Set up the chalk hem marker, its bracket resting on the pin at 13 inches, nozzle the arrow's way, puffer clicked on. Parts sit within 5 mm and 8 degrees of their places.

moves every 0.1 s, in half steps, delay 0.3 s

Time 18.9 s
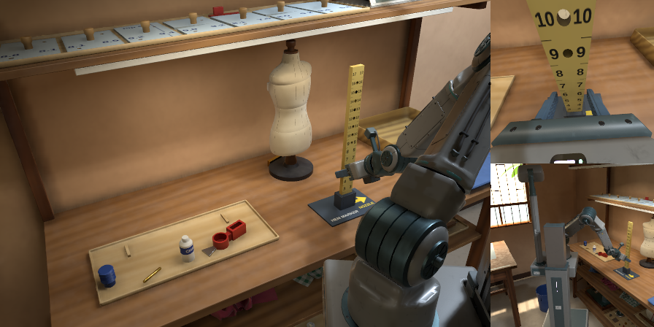C530 R572660512464557574589499545056e618554427

hold
hold
hold
hold
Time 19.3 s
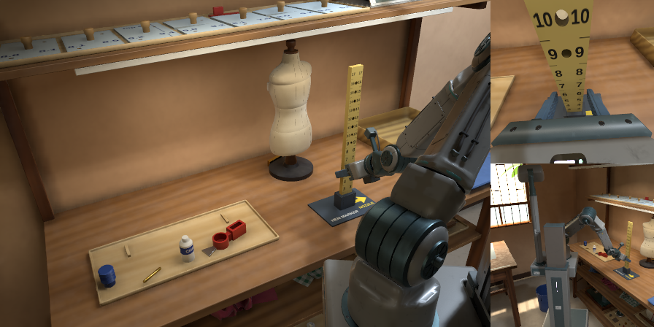C530 R572660512464557574589499545056e618554427

hold
hold
hold
hold
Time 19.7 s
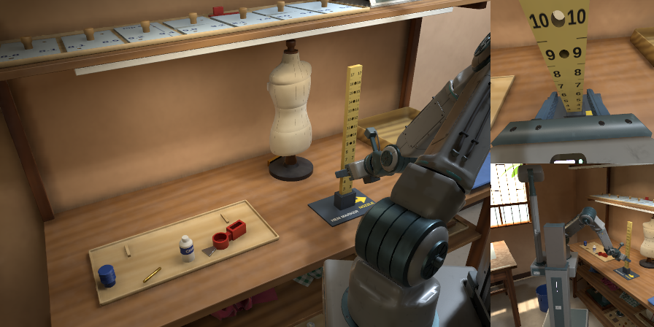C530 R572660512464557574589499545056e618554427

hold
hold
hold
R506490487
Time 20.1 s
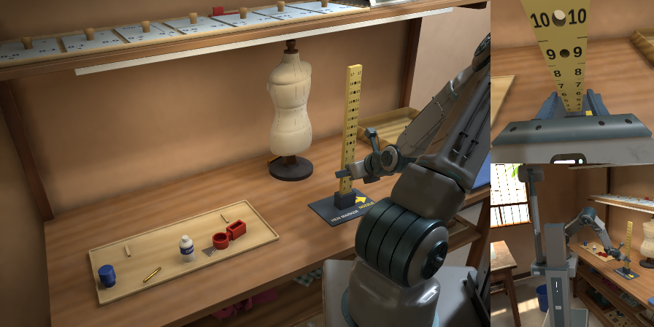C530 R572660512464557574589499545056e618554427

R514480473
R519470460
R517470456498498498500
R501480457495496493500
R481496461494494487500
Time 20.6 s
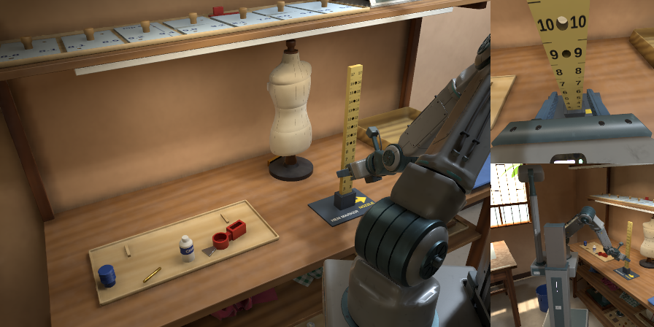C530 R573658510464557574589499545056e619552424

R453514464490488477500
R435526465487484472500
R421532465484480468500
R415534468484480468500
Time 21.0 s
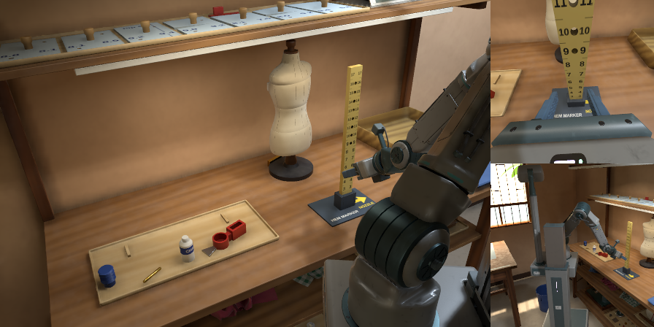C530 R573654500466562570588495548056e611542419

R412534473486478468500
R410532473489476470500
R408528475491474471500
R406522476491472471497
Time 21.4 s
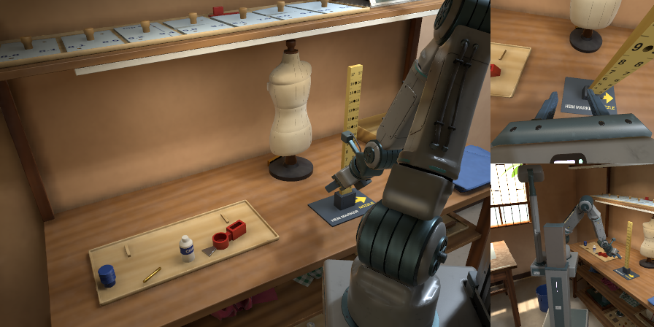C530 R557661493472576559578482560056e587536429

R401518479493468473500
R397514478495468474494
R394508476498466478500
R390502475498464478496
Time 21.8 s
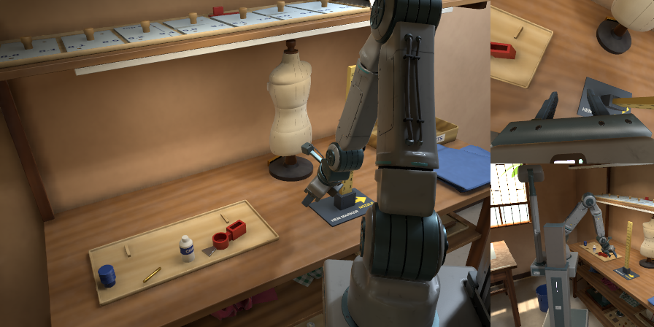C530 R541666489477583550563473573055e568535433

R389496471499462480500
R387492467497462480495
R385488459493462483500
R382486452491462483495
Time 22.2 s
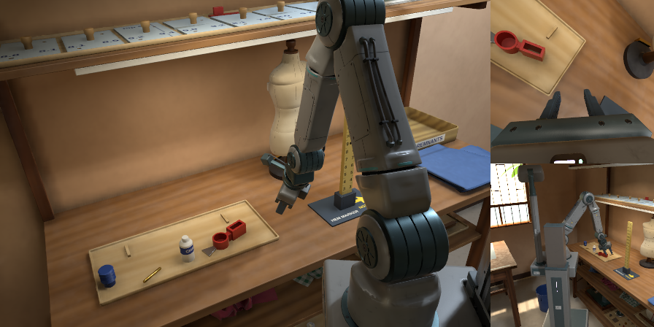C530 R520668484480588543538466586045e545534431

R381484446487462484500
R380482440483460487496
R381482438480458489500e471506485
R385486437476456492500e476514502
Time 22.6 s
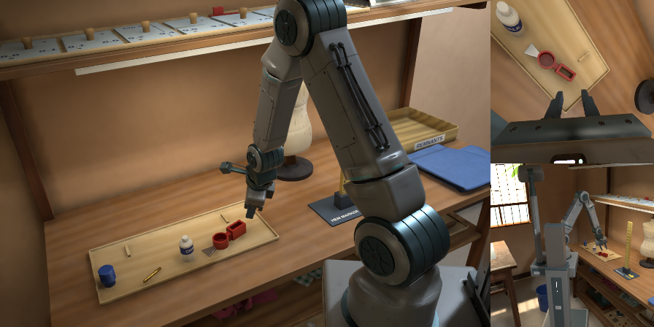C530 R497665476481592534510467594035e527534421

R388492439473454495500e482524525
R395498443471450499500
R405510456470446505500
R413522467469444509500
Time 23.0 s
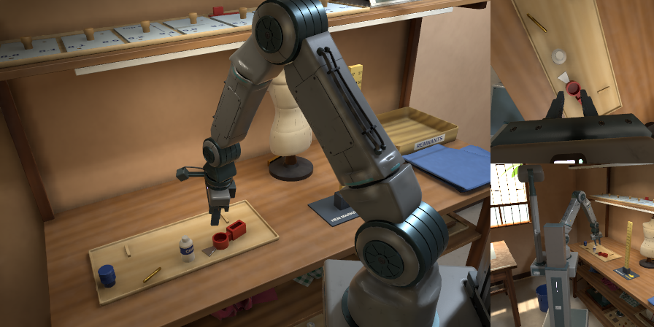C530 R470662462482598513475483595031e519537418

R426538481470446515500
R439546490471448521500
R457552495476456523500
R467552500483466519500
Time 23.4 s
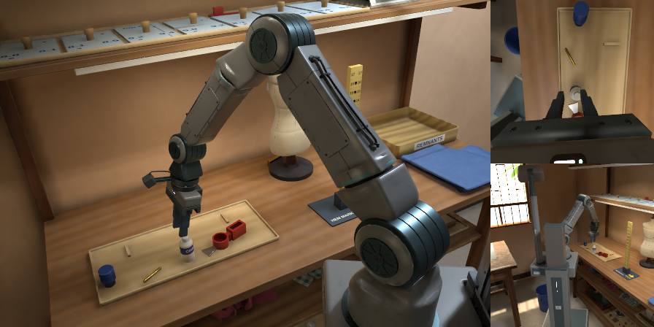C530 R451664453480597485441500580031e517549434

R479544498490480514500
R487534494495490509500
R495518497497496505500
hold
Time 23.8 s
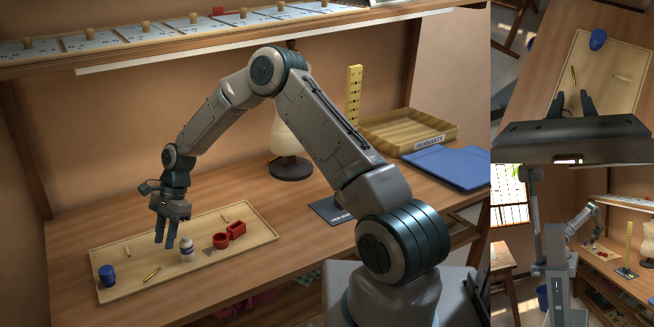C530 R442675452475590464420501560031e517566448

hold
hold
R495514495
R490528490
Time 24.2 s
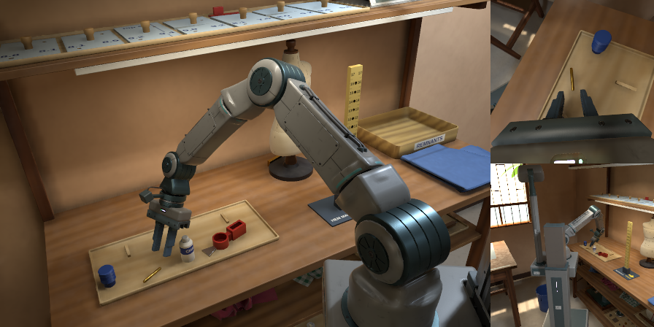C530 R441678452474588462418500557031e517568449

R485542482502500500500
R484546480
R489540484
R492526489
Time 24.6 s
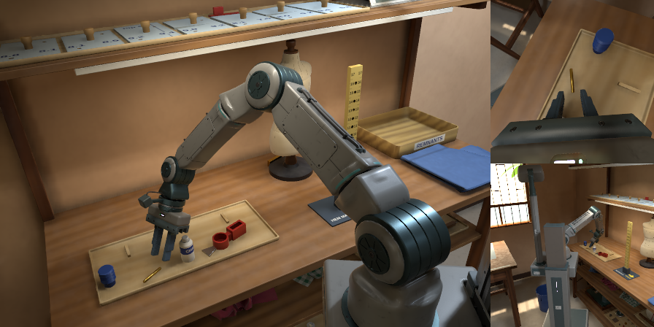C530 R440682450474588462418500557031e516570450

R495512495
hold
R500502500
R500502500500500500469
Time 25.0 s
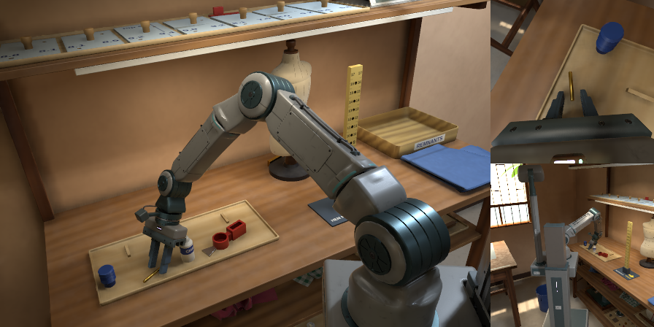C530 R437689447474589462418500557031e511575450

hold
hold
hold
hold
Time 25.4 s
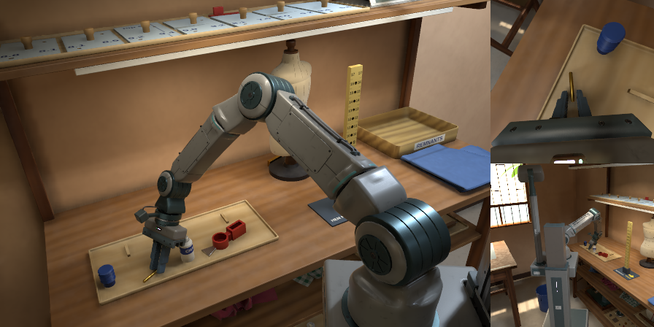C530 R437689447474589462418500557007e511575450

hold
R500484500
R502464502500502500500
R509438505500506500500
R522422508500510500500
R544412519500520500500
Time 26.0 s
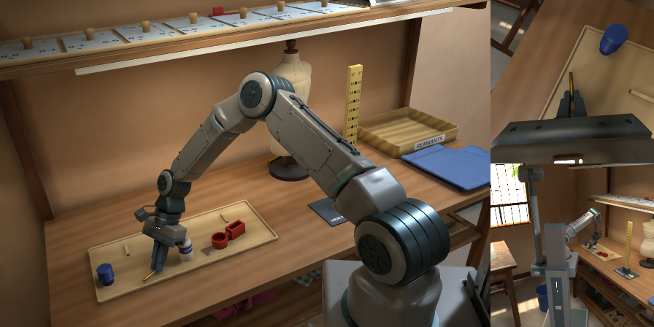C530 R437687447474589462418500557006e512575450

R566410529498532498500
R584416538498540498500
R593426543500544498500
R597434544500546498500
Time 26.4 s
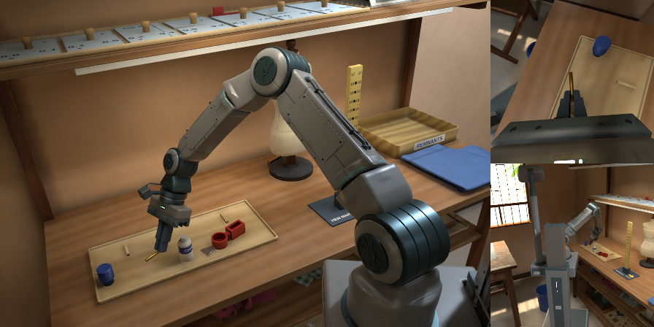C530 R445669451469589467427500569006e523558446

R601438543499546496500
R603442543499546496500
R605444542499546496500
R607446542500546498500e555444433
